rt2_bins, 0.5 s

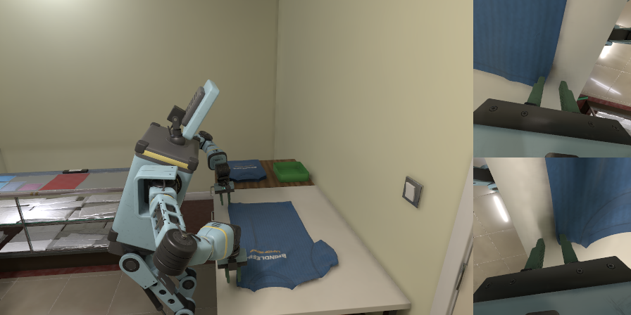R 303 -338 32, 6 1 -100, 100 1 6, 30. L 308 278 31, 7 0 -100, -100 -2 -7, 30. Base. Camera 242 -1270 875, 8 94 -34, 100 -9 -1

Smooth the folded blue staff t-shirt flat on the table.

0 121 127 149 128 137 129 175 121 128 149 129 138 128 177 128 128 128
